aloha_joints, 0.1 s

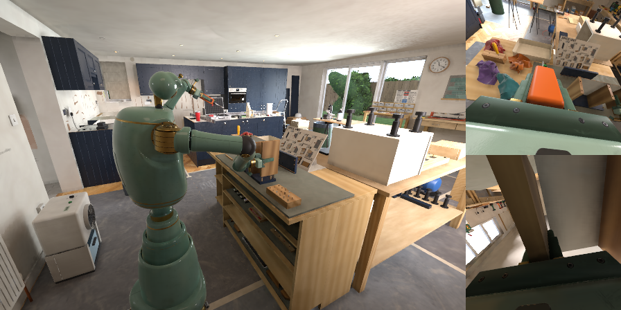R joints 90 19 -124 90 15 -96 -24, 650 -110 1026, 100 -4 0, 4 100 0, 18. L joints 56 80 1 108 109 -101 47, 467 491 1358, 87 0 -49, -2 -100 -2, 42. Torso joints 363. Base. Camera -32 -1019 1431, 40 86 -32, 90 -43 -1
[0.980, 1.398, 0.016, 1.880, 1.907, -1.766, 0.820, 0.38, 1.571, 0.328, -2.171, 1.578, 0.254, -1.678, -0.419, 0.16, 0.363, 0.000, 0.000, 0.000]

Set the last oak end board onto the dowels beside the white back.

[0.976, 1.400, 0.022, 1.882, 1.908, -1.765, 0.820, 0.29, 1.562, 0.326, -2.169, 1.577, 0.251, -1.684, -0.416, 0.00, 0.363, 0.000, 0.000, 0.000]
